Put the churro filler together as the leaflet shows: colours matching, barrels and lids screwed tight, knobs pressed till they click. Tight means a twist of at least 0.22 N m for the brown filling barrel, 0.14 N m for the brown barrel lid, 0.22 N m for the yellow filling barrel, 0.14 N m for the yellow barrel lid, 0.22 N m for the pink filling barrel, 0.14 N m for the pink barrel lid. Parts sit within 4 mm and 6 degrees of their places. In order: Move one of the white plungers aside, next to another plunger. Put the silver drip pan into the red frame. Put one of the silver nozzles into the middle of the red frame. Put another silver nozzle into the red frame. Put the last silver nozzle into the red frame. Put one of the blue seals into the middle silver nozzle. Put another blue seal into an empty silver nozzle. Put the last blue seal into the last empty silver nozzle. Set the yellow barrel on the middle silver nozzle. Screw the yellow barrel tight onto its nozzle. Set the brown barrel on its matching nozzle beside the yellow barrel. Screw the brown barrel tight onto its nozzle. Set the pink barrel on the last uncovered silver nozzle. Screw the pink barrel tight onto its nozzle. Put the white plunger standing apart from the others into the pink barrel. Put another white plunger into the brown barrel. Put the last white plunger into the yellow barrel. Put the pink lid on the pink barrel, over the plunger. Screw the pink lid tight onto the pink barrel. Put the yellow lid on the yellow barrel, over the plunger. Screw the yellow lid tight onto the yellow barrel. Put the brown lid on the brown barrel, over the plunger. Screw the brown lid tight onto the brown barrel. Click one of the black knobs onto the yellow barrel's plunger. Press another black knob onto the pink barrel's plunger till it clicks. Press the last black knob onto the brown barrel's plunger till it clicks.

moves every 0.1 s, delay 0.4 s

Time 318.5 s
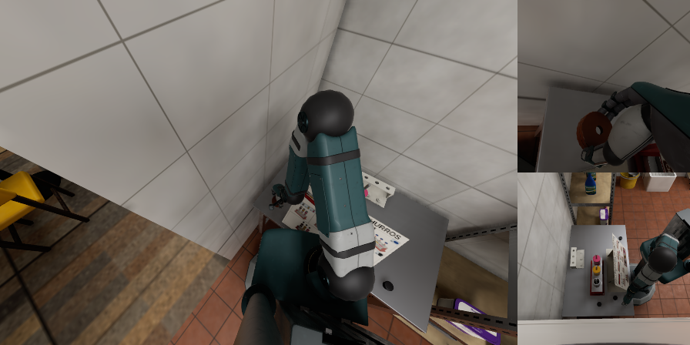C559 R524702329505598480475520595053t515511624i524579626m507579625e532557312

R527454514499509500500
R533458517499511500500
R538463519499513500500
R541466521500513500500
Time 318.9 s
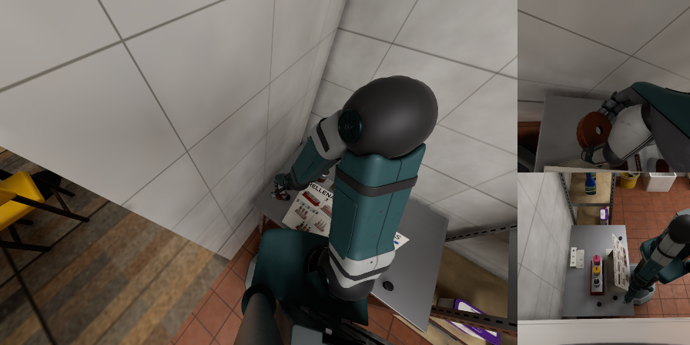C559 R526677331505597477479524595053t515511624i524579626m507579625e542536283

R544468522500513499500
R545469521501513499500
R546473521502512499500
R547477521504512499500
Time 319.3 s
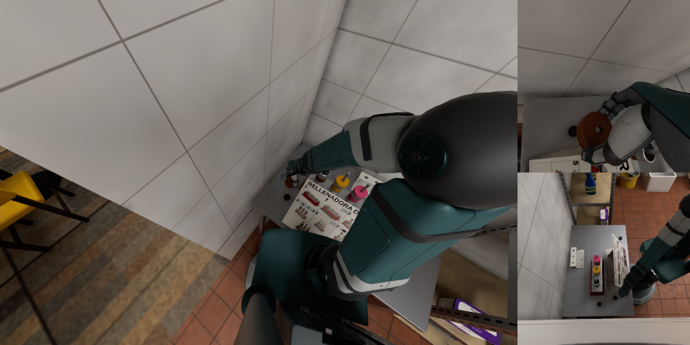C559 R537662336502597475492525597053t515511624i524579626m507579625e547532272

R548483522506512499500
R548488522509511498500
R546496520511510497500
R542501517512509496500
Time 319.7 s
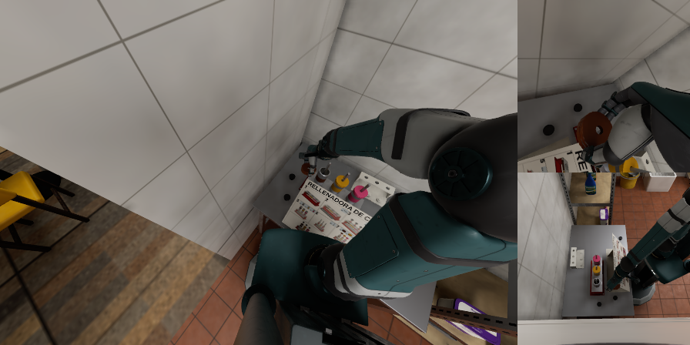C559 R553650345497597477510523597053t515511624i524579626m507579625e550531265

R533505513511506496500
R524505509508504497500
R514504505
R506501502502501499500
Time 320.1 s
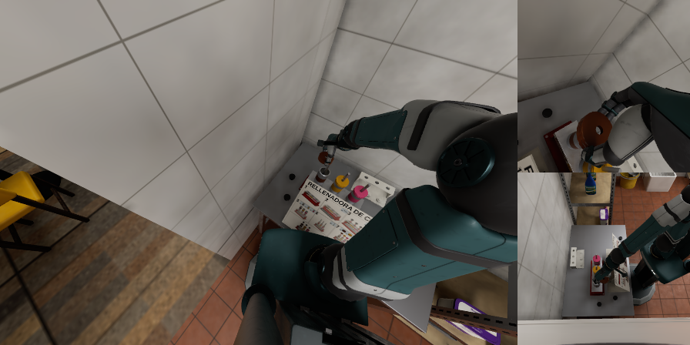C559 R571644354496599488526513596053t515511624i524579626m507579625e552531267

R502500500
hold
hold
hold
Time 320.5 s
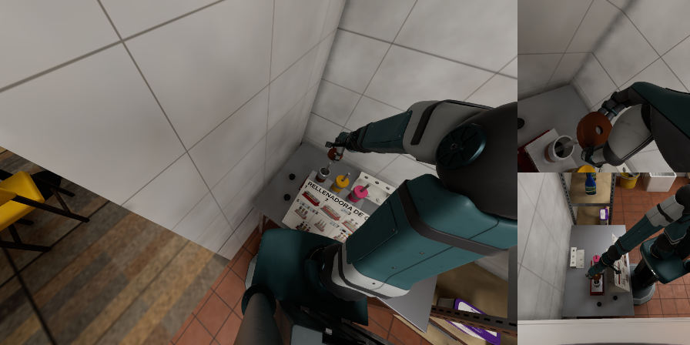C559 R581646358500600499532501595053t515511624i524579626m507579625e555532270

R501508500
R501517500
R501524500
R501527501501501500500
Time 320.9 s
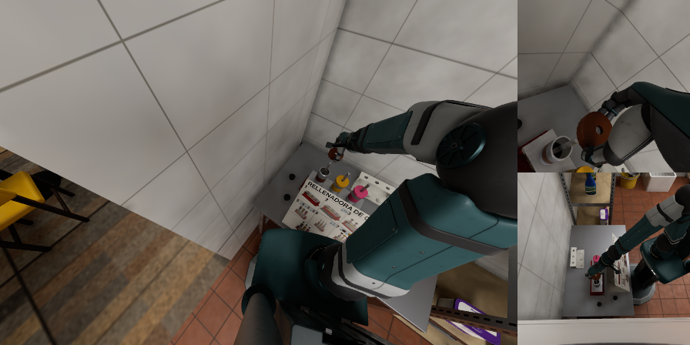C559 R581646358500600500532500595053t515511624i524579626m507579625e555532270

R501527500
R500525500
R500520500501500500500
R500514500
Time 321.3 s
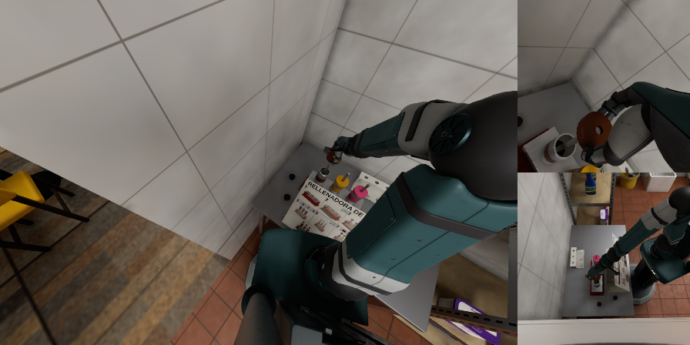C559 R581655358500600500533500594053t515511624i524579626m507579625e557534277

R500510500
R500508500
R500505500
hold
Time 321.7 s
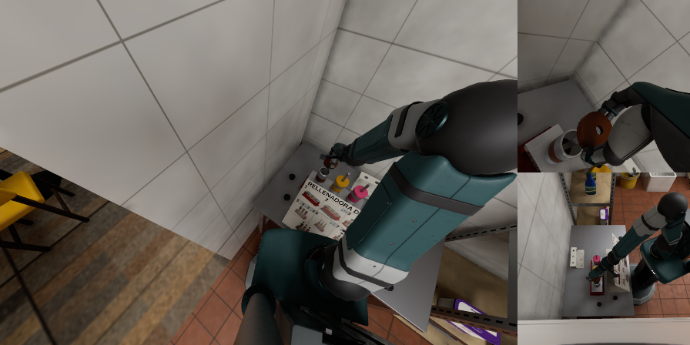C559 R582664358500600501533499594053t515511624i524579626m507579625e560537284

hold
R500501500
R500504500499500500500
R500508500
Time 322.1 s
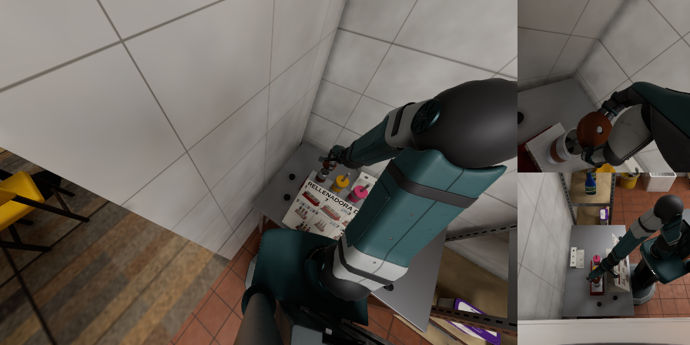C559 R582666359500600501533499594053t515511624i524579626m507579625e561538286

R500511500499500500500
R500514501498500500500
R501515502498500501500
R501515501498500500500
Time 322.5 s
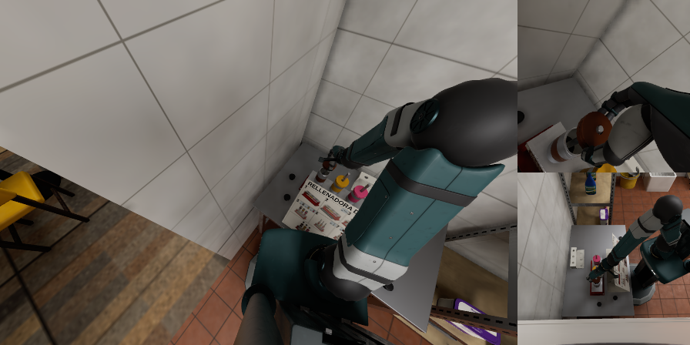C559 R582667359500600501533500594053t515511624i524579626m507579625e561539288

R500515501498500500500
R500514500498499500500
R500513501
R500509501499500500500
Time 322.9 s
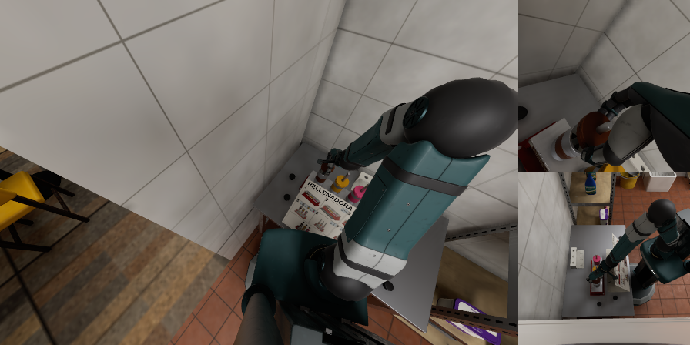C559 R582673359499600498533502594053t515511624i524579626m507579625e562541292

R500506500
R500503499
R499502498
R499501497
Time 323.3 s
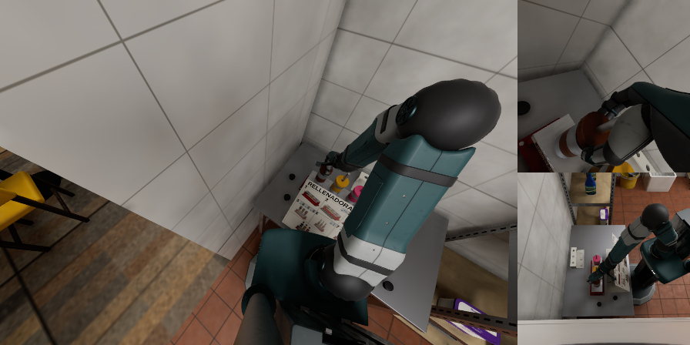C559 R582679359499600496532505595053t515511624i524579626m507579625e564545298

R499500497501500500500
R499501498503500499500
R499501498504500499500
R500502498504500499500
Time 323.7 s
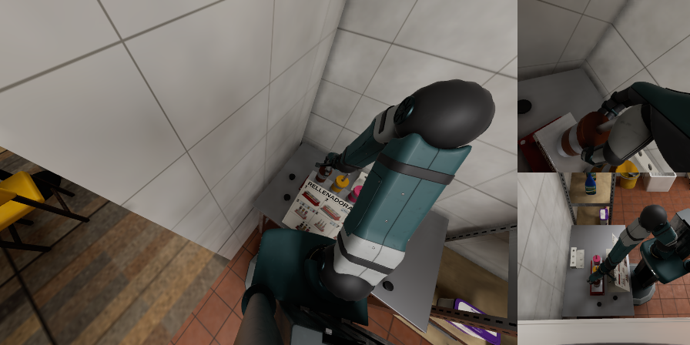C559 R581680359499600496532505595053t515511624i524580626m507579625e565545298

R500502499503500499500
R500502499
R500502499
hold
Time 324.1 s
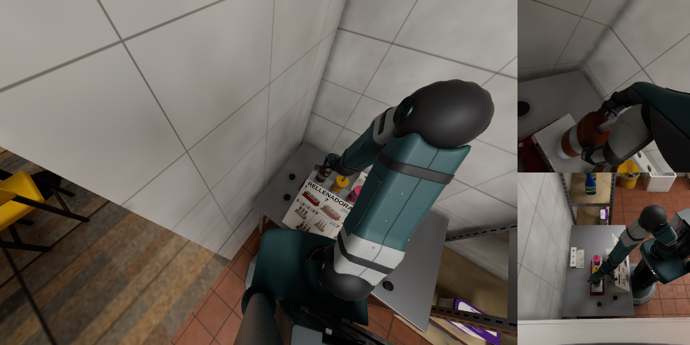C559 R581680358500600500533500595053t515512624i524580626m507579625e565546299

hold
R499501498t501512499i499493499m499493499
R498500497t500504500i500498500m500498500
R499499498496500501500t500499500i500501500m500501500
R500498500492500502500t500496500i500503500m500502500
R500495502487498503500t500494500i500504500m500504500
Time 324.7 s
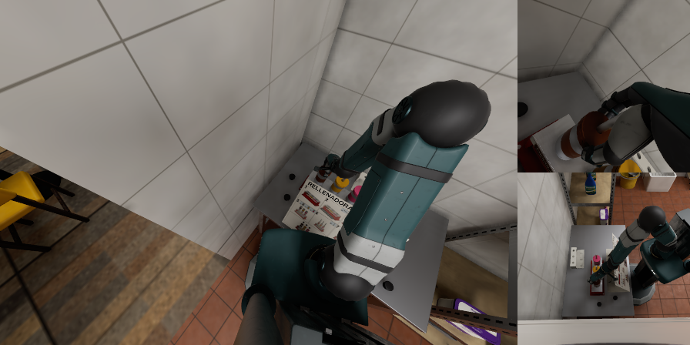C559 R581681358501600502533498595053t515512624i524580626m507579625e565546299

R500492503483495503500t500484500i500516500m500517499
R499489504479489502500t500485500i500518499m500522498
R497487505476481500500i500512499m500514499
R495487505475470498500i500503500m500503500
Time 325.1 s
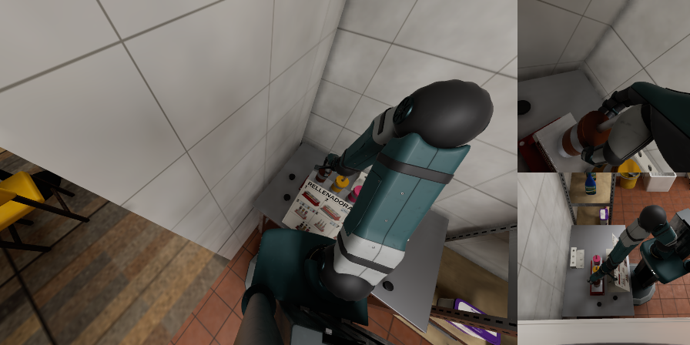C559 R581680358499600497532503595057t515511624i524583626m506582626e565546299

R494488504477460498500i500499500
R494489501480452498500
R495489497483447499500
R497491494488446500500
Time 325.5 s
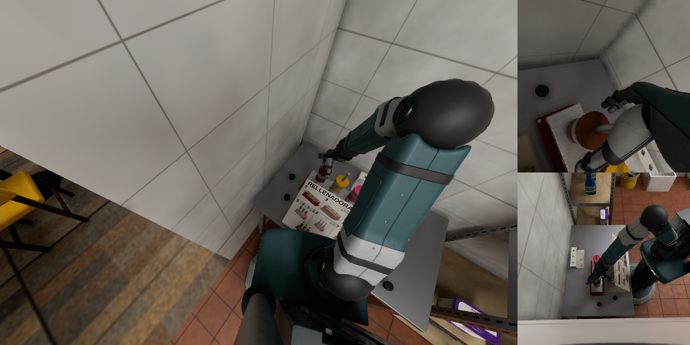C559 R581675359502593464512535593093t515494624i524601625m506602625e563546300

R499494492493447500500
R501497491497447500500
R502499491499447500500
R503500492500448500500
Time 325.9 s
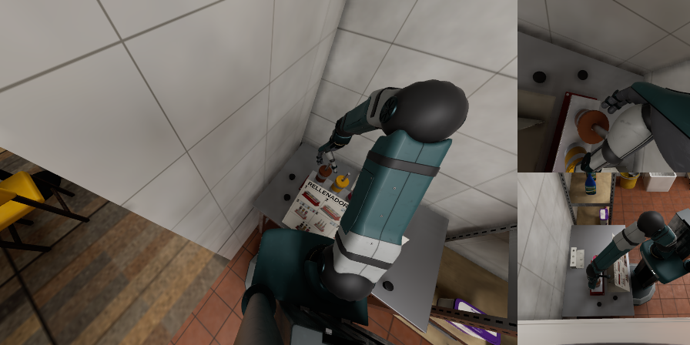C559 R580670358535581454455558568091t515494624i524600625m506600625e561549304

R503501493500449500500
R504502494500449500500
R505504494500450500500
R507504496500451500500
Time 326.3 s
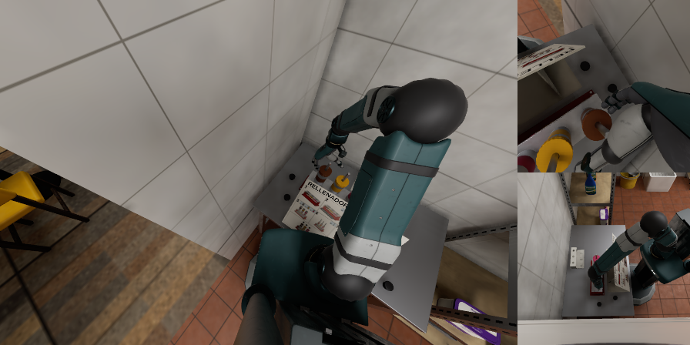C559 R581669356559580488422560516091t515494624i524600625m506600625e560546301

R509505498500453500500
R508504499500458500500
R507504501500466500500
R507504507500480500500
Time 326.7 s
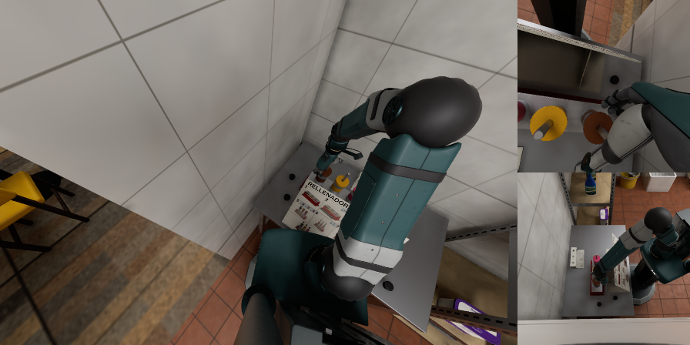C559 R582670355555580525428560466092t515494624i524600625m506600625e560544298

R506504510500496500500
R502503507500514500500
R498501501500530500500
R495501499500544500500m499497501
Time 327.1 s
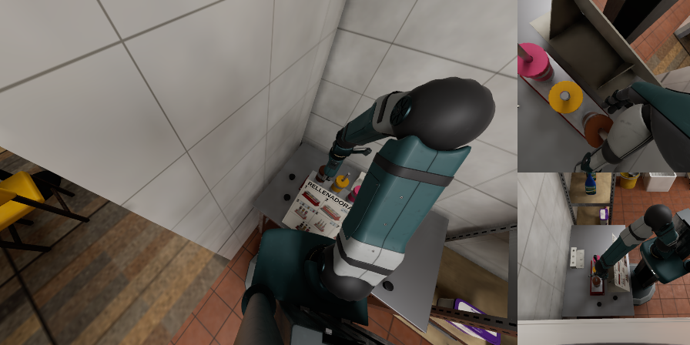C559 R585672355531580552459560431092t515494624i524600625m506600625e562544297

R493501500500553500500
R492501501501558499500m498496501
R493501503501559499500m498495501
R495501505501558499500m498494501
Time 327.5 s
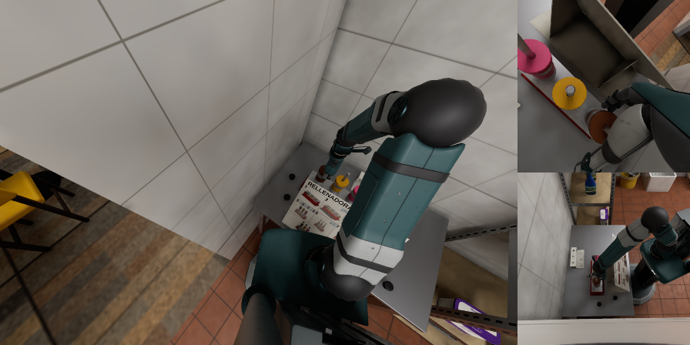C559 R586673357541580543445560441093t515494624i524600625m508603625e562546300

R497501506501558500500m498493501
R499501506501559500500
R501501505501559500500m498492501
R502502503500559500500m499491501
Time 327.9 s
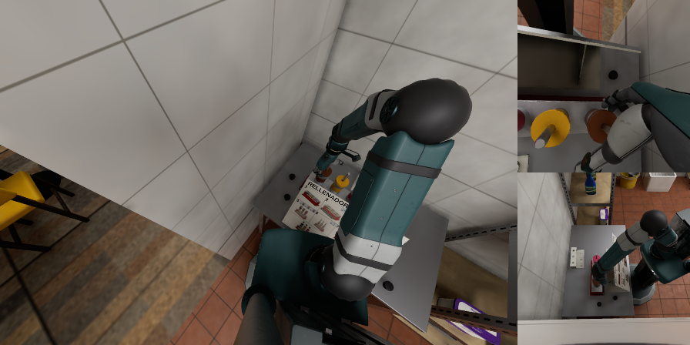C559 R584673355560580507421560490093t515494624i524600625m507603625e561547302

R503502502500559500500
R504501500500559500500m499490501
R504501498500559500500
R504501497500559500500i500498501m500490501
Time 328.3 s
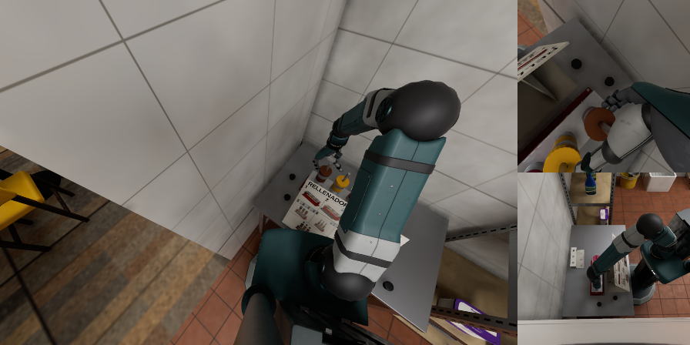C559 R581673356542580457444560557093t515494624i524600625m506603625e563550305

R503501495499558500500i500497501m500490501
R502501495499558501500m500490501
R501501494499558501500i500496501m500490501
R499501494499559501500i500495502
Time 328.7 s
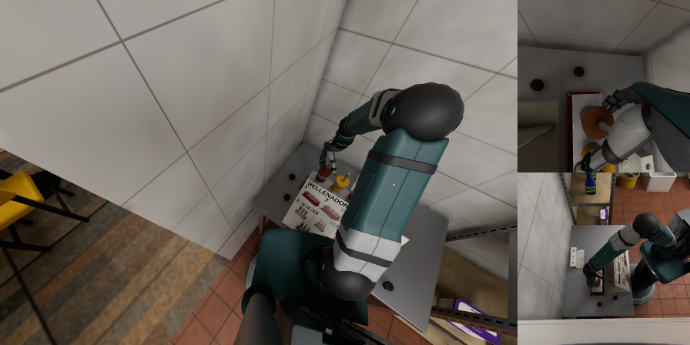C559 R581673356497580441505560580093t515494624i524602625m505602625e566551304

R498501493499559501500i500495501
R496501493499558501500i500495501m501492500
R494501494499558500500i500495501
R492501496499558500500i500494501
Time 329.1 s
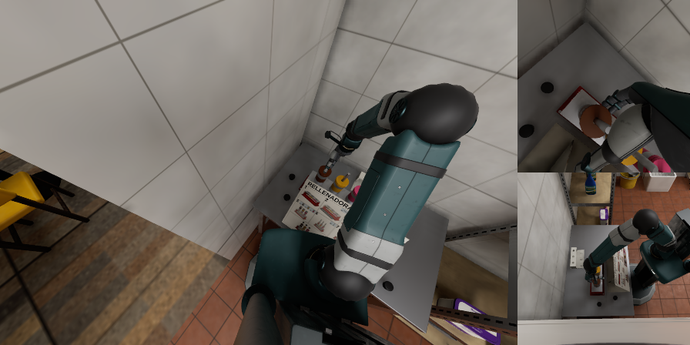C559 R580673356454580462562560552092t515494624i524602625m506599626e567549302

R491501498499558500500m501494500
R491501500499558500500m500495500
R491500502500558500500i499493502m500496500
R491500505500558500500i499493502m500498500
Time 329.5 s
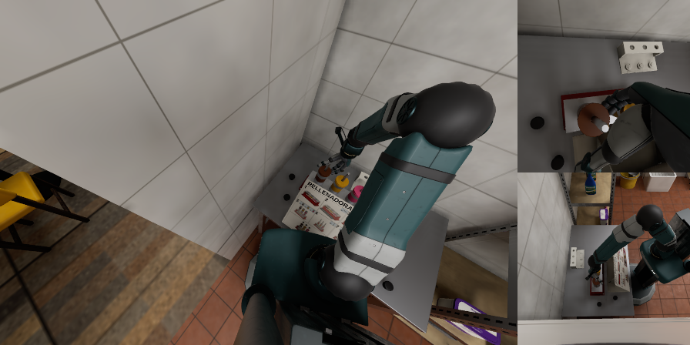C559 R579674356440580509579560489091t515494624i524602625m506597626e566546298

R492500507500556500500i499492502
R494501508500549500500m500501500
R496501508500538500500i499491502m500504500
R498501506501522500500m500505500
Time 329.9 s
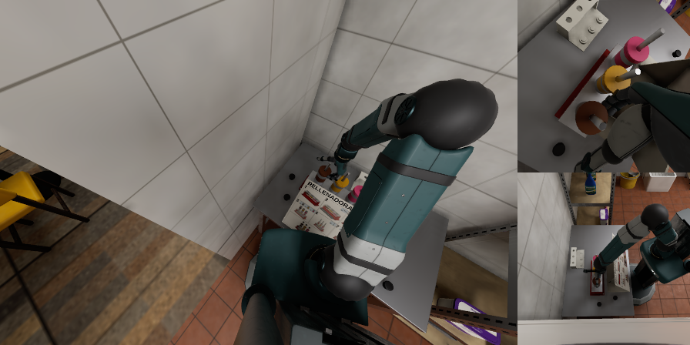C559 R578674357460580545552560440090t515494624i524602625m506595626e563545298

R499500504501509500500
Rm500502500
hold
R500500502i501491501
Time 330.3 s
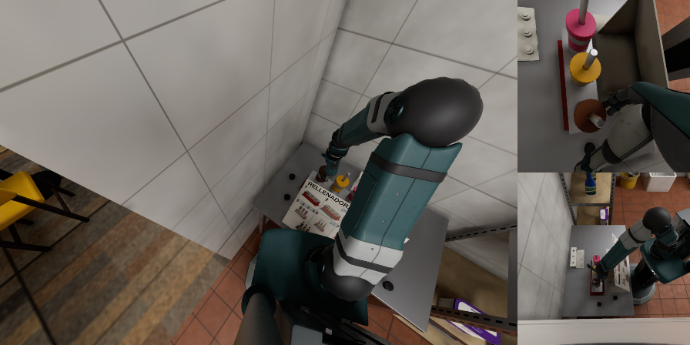C559 R577674360498580559502559420090t515494624i523601625m506596626e560545299

R500497496
R501493491501498500500
R503490491501486500500
R505490493500471500500i500498501
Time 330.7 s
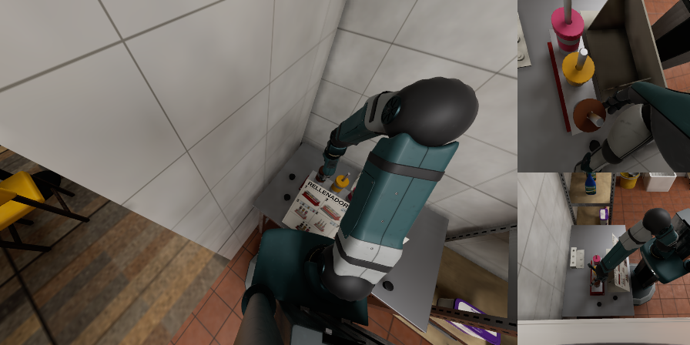C559 R577674360503580559496559420091t515494624i523600625m506599626e560545300

R507493497500457500500i500505500
R508495501500448500500i500507499
R508497502500443500500
R508499502500442500500i500503499
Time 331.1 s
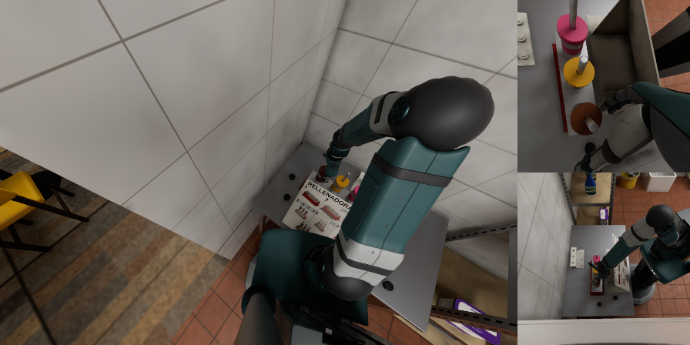C559 R577670357491580559512560421087t515494624i524592626m506599626e560542295

R507500502500443500500
R506500504500443500500
R505500505500442500500
R503501506500442500500
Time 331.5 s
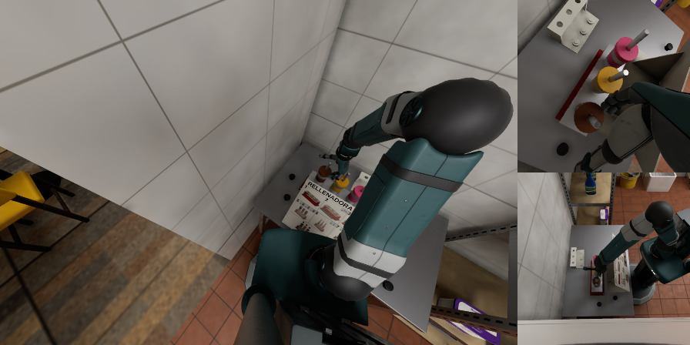C559 R579669357456580540559560446091t515494624i524599626m506599626e563542294

R501500506501443500500
R499500506500443500500
R498500505500442500500
R496500504500442500500
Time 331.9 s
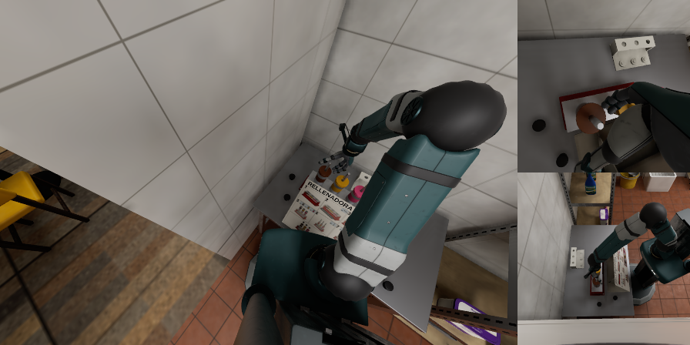C559 R580669356440580495579560506091t515494624i524600625m506599626e566545297

R495500502500443500500
R495500501500443500500
R495500500500443500500
R495499499500443500500
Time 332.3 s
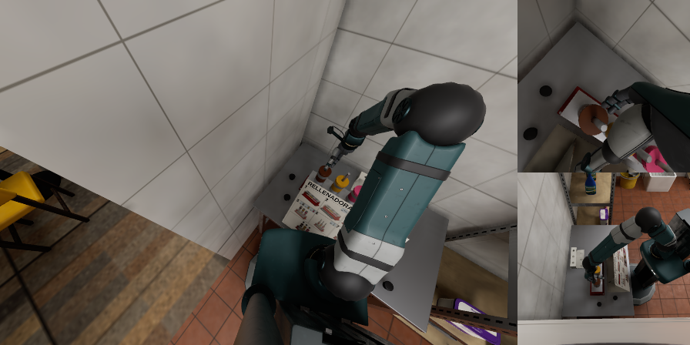C559 R581669357463580452549561563091t515494624i524600625m506599626e567548301

R495500497500443500500
R496500495500443500500
R498500494500442500500
R500500493500442500500
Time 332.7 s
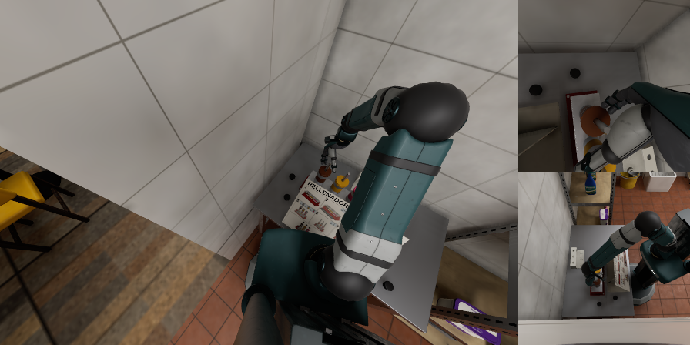C559 R580669357515580442479560577091t515494624i524600625m506599626e564550304

R501500493500443500500
R503500493500443500500
R506500494500443500500
R507500495500443500500
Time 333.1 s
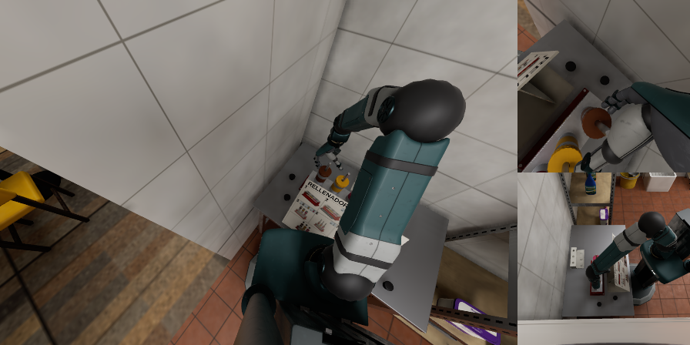C559 R581669356550580467433560544091t515494624i524600625m506599626e561548303

R507501495499442500500
R506503495499444500500
R506506497500452500500
R507508501500462500500
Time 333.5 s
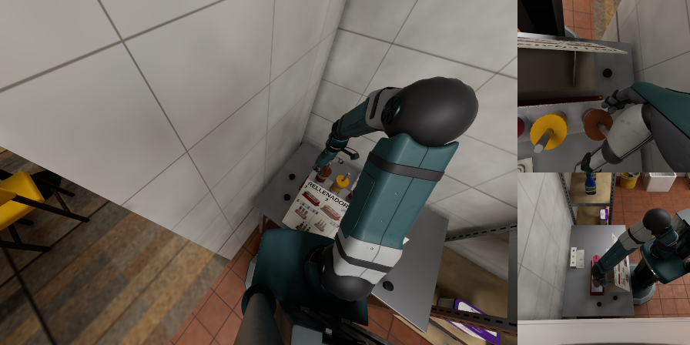C559 R583669355557580520425560474091t515494624i524600625m506599626e560544298

R507509507500478500500
R506508511500495500500
R502505506500514500500
R498502500500530500500
